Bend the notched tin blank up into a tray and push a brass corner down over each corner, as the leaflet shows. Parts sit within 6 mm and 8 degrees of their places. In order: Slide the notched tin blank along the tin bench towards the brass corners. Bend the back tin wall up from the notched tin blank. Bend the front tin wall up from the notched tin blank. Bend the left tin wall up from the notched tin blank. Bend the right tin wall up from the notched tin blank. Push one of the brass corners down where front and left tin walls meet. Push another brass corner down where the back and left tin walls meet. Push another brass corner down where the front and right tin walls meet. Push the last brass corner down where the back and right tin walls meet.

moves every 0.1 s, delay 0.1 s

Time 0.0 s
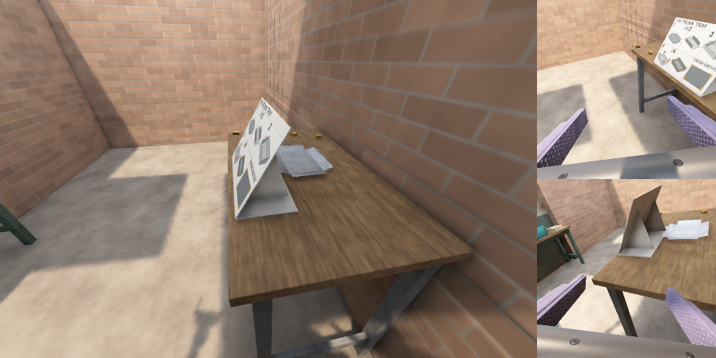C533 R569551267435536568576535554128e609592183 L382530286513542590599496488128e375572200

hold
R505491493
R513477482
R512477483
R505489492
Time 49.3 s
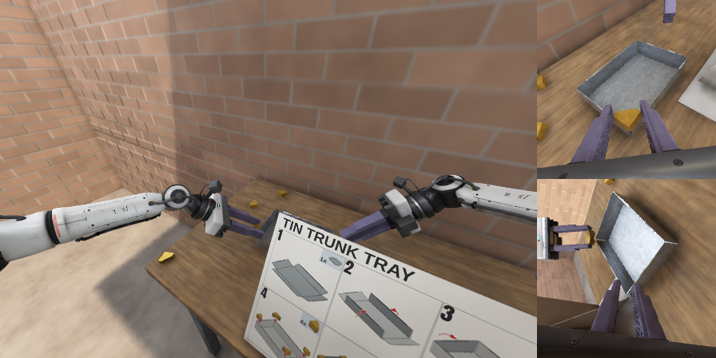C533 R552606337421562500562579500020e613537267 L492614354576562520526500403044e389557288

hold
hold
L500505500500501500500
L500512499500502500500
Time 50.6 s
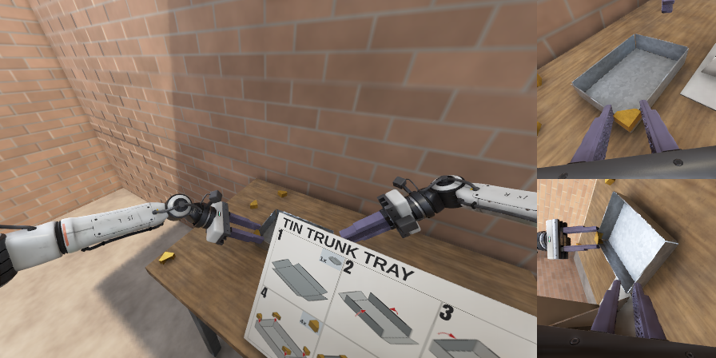C532 R552606337421562500562579500020e613537268 L492620354578560520524502403044e390562288

L499502499497501502514
L499501499
hold
hold
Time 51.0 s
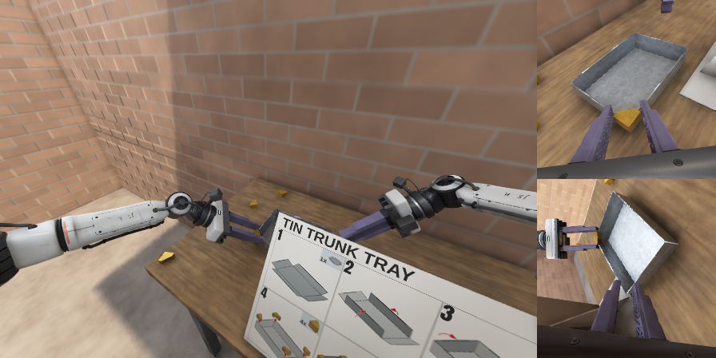C533 R552606337421562500562579500020e613537267 L492620354577561518523500403044e390562288

L500500500
hold
L499497500500499500500
L490487499500497500500
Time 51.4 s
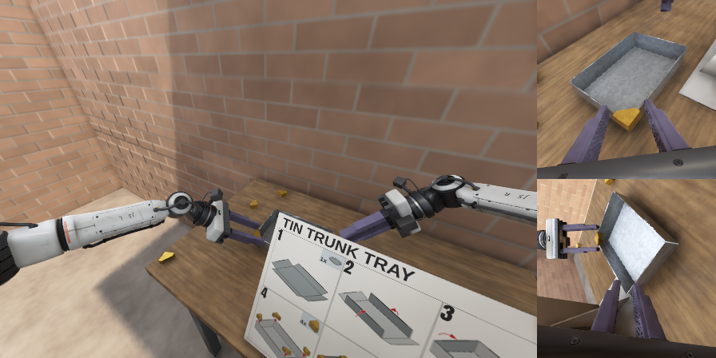C533 R552606337421562500562579500020e613537267 L492620354577562518523500403058e390561288

L479479497500494500500
L464486493500493500500
L452499490500493500500
L447505490500492500500e471490466
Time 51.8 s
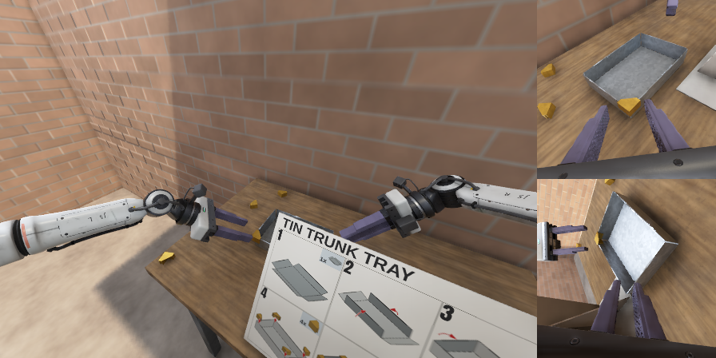C533 R552606337421561500561579500020e612537267 L480614352575562525532500405058e382557282

L448506490500493500500e474489465
L448506490500493500500e478489466
L447506490500493500500
L447507490500493500500
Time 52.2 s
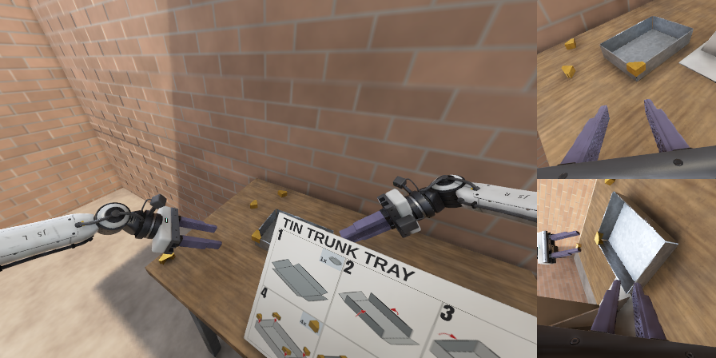C533 R552606337421561500561579500020e613537267 L456617347571562534543500410058e370552266

L447506491500493500500
L447506490500493500500
L449507490499493500500
L458512492500493500500
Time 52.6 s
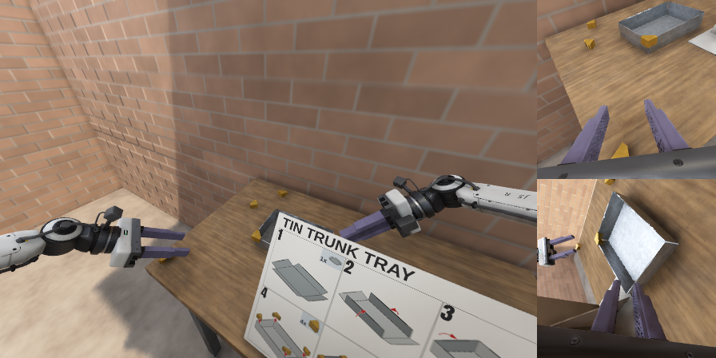C533 R552605337421561500561579500020e613537267 L432620342567561542553500415058e364546252

L469517495500494500500
L483513497
L495505499
hold
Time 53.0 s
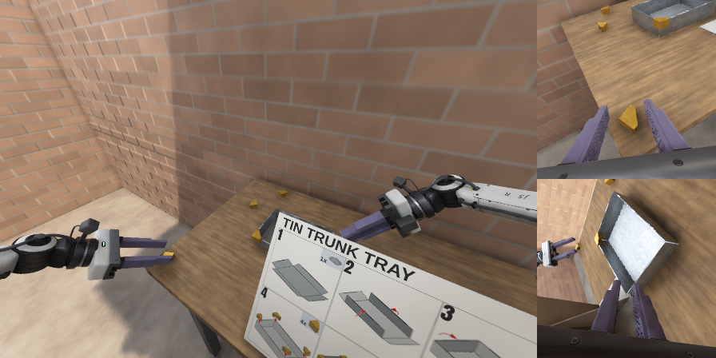C533 R552606337421562500562579500020e613537267 L421625340564561546559500419058e363544247

hold
hold
hold
L501498499
L502498499
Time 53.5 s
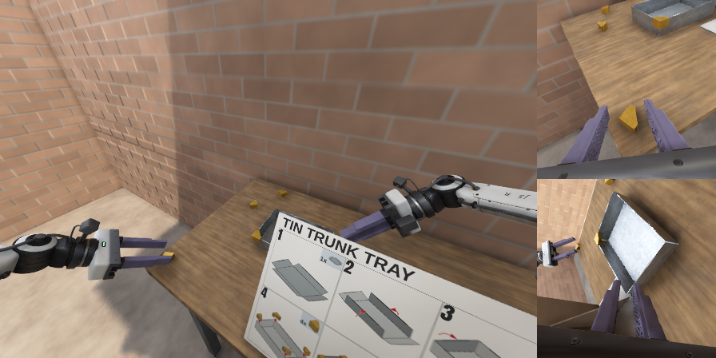C533 R552605337421562500562579500020e613537267 L421625340564561546558500419058e363544247

hold
hold
L499501500
L498507501
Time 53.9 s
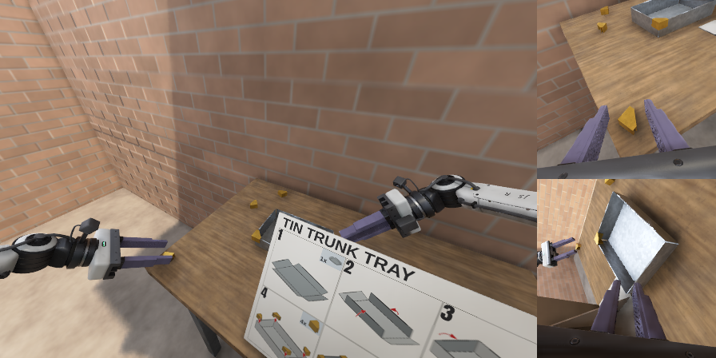C533 R552606337421562500562579500020e613537267 L421624340564561546558500419058e363543247

L498513501
L499510501
hold
hold
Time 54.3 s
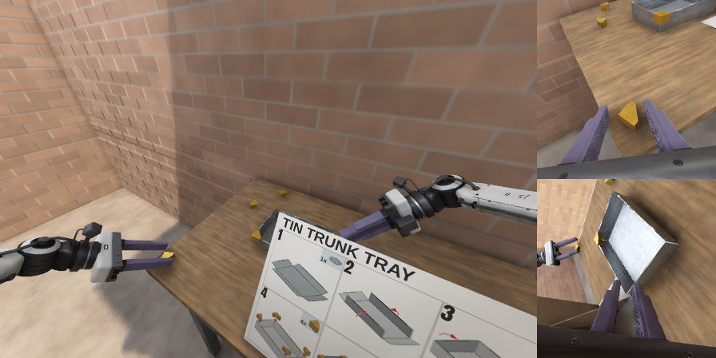C533 R552606337421562500562579500020e613537267 L421628341564561546558500419058e363545249

L500500500500500500460
L500500500500500500460
L500500500500500500460
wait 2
L500500500500500500460
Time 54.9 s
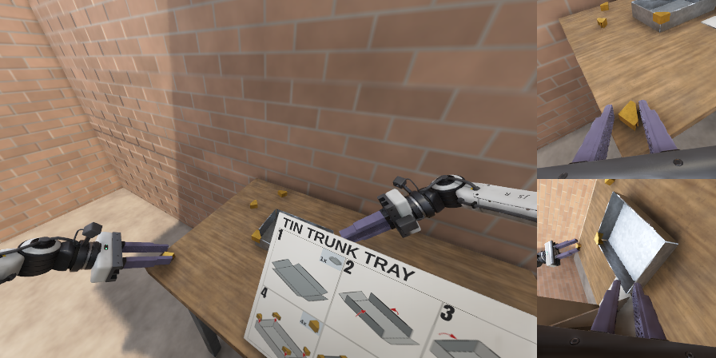C533 R552606337421562500562579500020e613537267 L421628341564561546558500419030e363545249

hold
hold
L501498500
L508485502500502500500
L516473507500504500500
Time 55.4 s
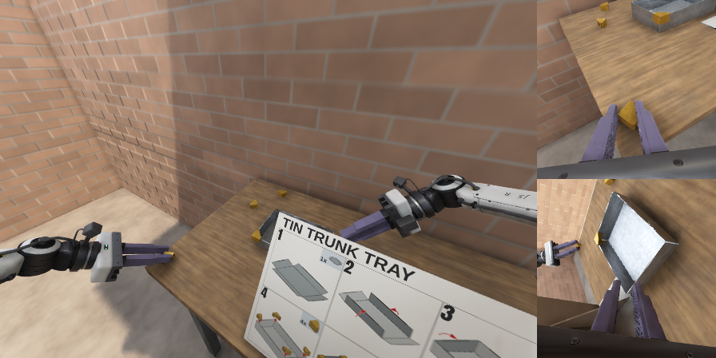C533 R552606337421562500562579500020e613537267 L421627341564561546558500419028e363545249

L528477513500505500500
L540488519500505500500
L544494523500505500500
L544495523501505500500
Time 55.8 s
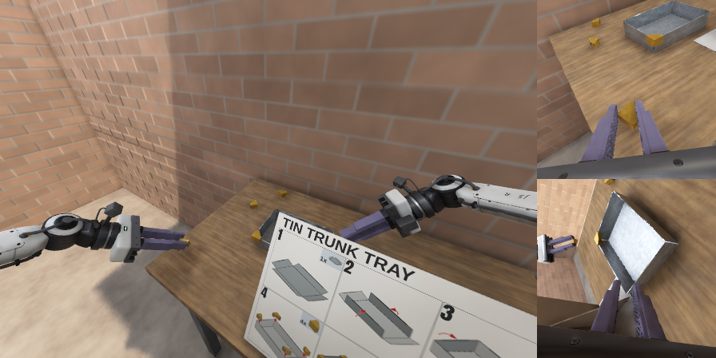C533 R552606337421562500562579500020e613537267 L435619347568562540551500414028e365547253

L545495522501505500500e516511534
L544495522500504500500
L544495522500504500500
L544496521500505500500
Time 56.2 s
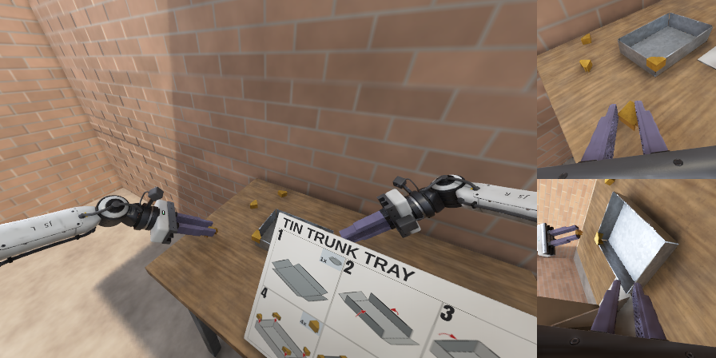C533 R552606337421562500562579500020e613537267 L455617358570562535545500411028e372553269

L544495522500505500500
L544495522500505500500
L544495522501504500500
L544495522501504500500
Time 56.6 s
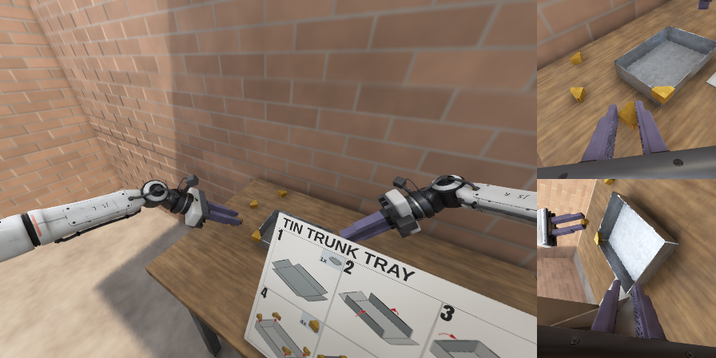C533 R552606337421562500562579500020e613537267 L475615367573562529537499407028e384557284

L544495522500504500500
L544495522500505500500
L544495522501505500500
L542496521501504500500
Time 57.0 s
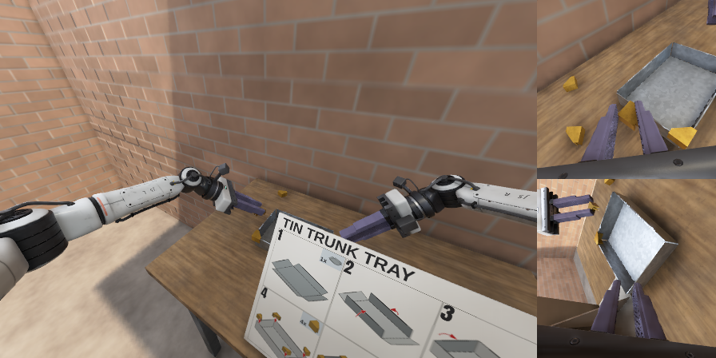C533 R552606337421562500562579500020e613537267 L495613377575562523530499405028e402559297

L533502517501503500500
L523508512
L511506507500500500500
hold
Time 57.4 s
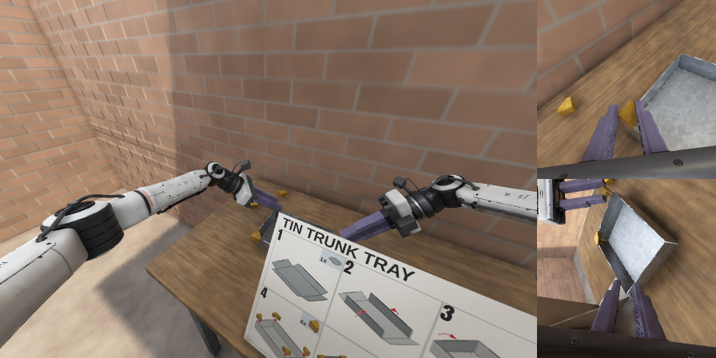C533 R552606337421562500562579500020e613537267 L509614384576562520526500403028e421561304

hold
hold
L500500500
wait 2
L499501500
hold
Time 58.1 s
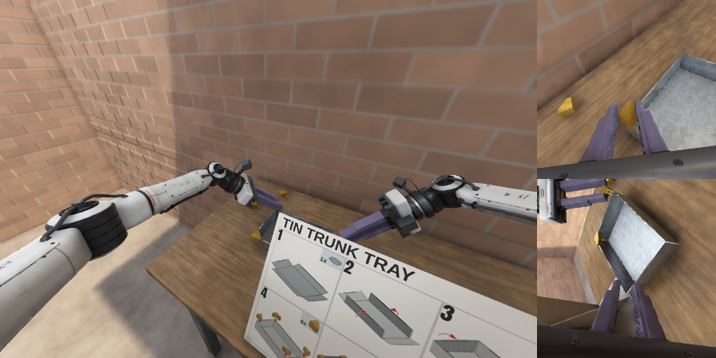C533 R552606337421562500562579500020e613537267 L509614384576562520526500403028e423561305

hold
hold
L500507500
L500514500
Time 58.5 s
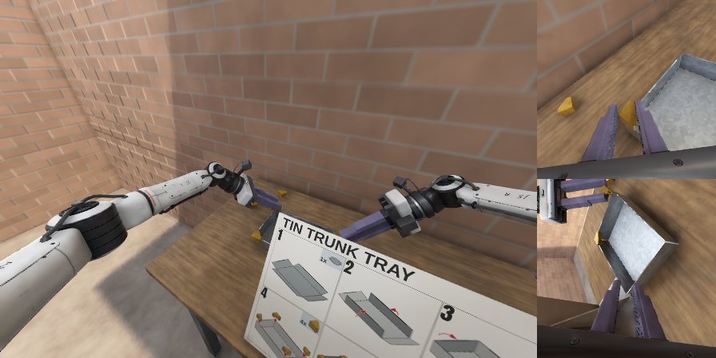C533 R552606337421562500562579500020e613537267 L508615384576562520526500403028e423561304

L501516500
L501514500
L499512499
L499510498
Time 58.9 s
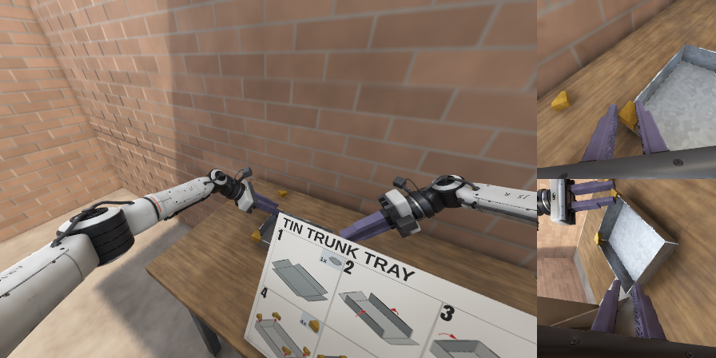C533 R552606337421562500562579500020e613537267 L509621384576561520526500403028e425564304

L498509498
hold
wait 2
L499504498
L500500499499501501514
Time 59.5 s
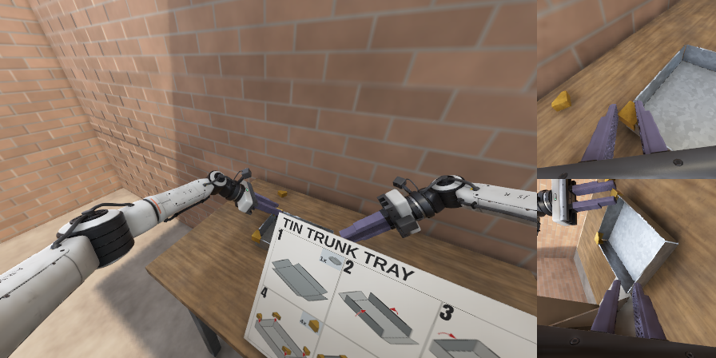C532 R552606337421562500562579500020e613537268 L509621385577560521526500404028e425565304

L500499499
hold
hold
hold
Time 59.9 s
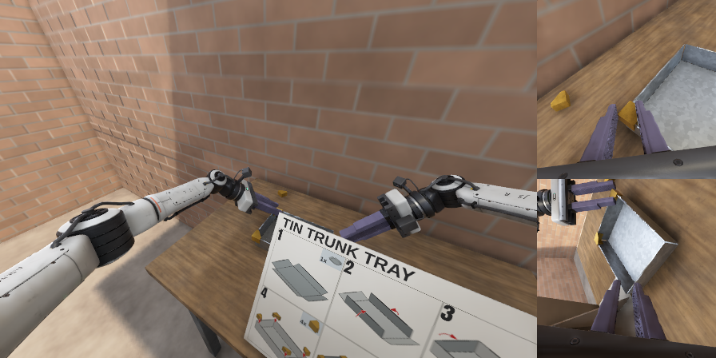C533 R552606337421562500562579500020e613537267 L509621384577561520526500403040e425565304

hold
L499498500
L492485498
L483472496e473482499
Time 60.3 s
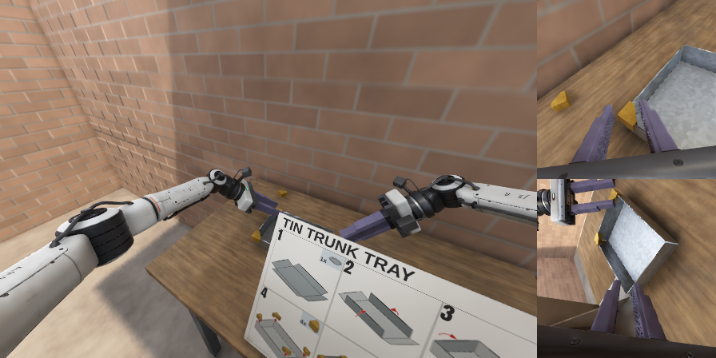C533 R552606337421562500562579500020e613537267 L508620384576561520525500403042e425564304

L471474493
L460483489
L455488488
L458489489
